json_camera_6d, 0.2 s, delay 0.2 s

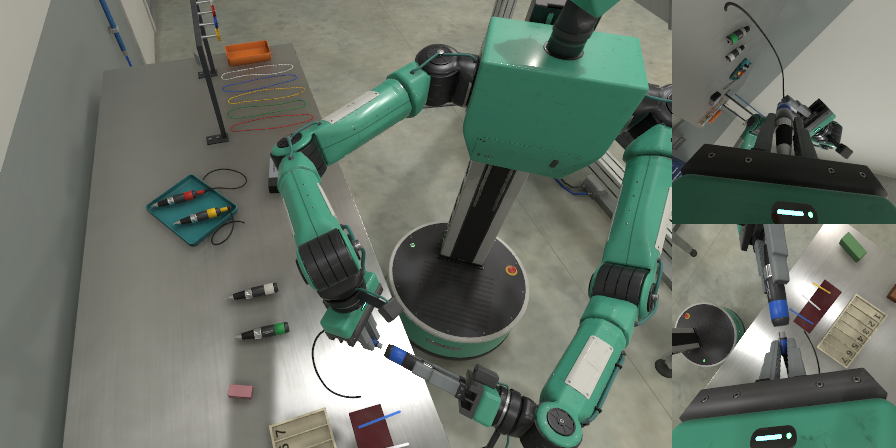R 58 197 722, 33 71 63, -47 70 -54, 11. L 143 240 701, -88 -38 29, -26 -12 -96, 25. Camera 936, 0 -60 -80
{"right": {"position": [0.058, 0.197, 0.722], "rotation": [0.817, 0.115, -0.566, -0.471, 0.699, -0.538], "gripper": 0.011}, "left": {"position": [0.143, 0.240, 0.701], "rotation": [-0.397, 0.918, -0.012, -0.258, -0.123, -0.958], "gripper": 0.025}}

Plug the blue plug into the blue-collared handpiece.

{"right": {"position": [0.066, 0.201, 0.720], "rotation": [0.819, 0.115, -0.562, -0.471, 0.693, -0.546], "gripper": 0.000}, "left": {"position": [0.143, 0.240, 0.701], "rotation": [-0.398, 0.917, -0.011, -0.256, -0.123, -0.959], "gripper": 0.000}}
